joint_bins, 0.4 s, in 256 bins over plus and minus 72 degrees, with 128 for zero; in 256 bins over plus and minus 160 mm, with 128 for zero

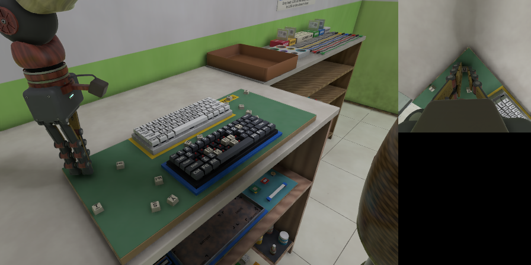R joints -51 53 17 55 0 54 -8, 510 604 45, 0 0 -100, 86 -52 0, 14. Torso joints 257. Camera 45 595 364, 72 -43 -54, -53 -85 -3

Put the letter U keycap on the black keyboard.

128 124 129 131 128 128 130 25 128
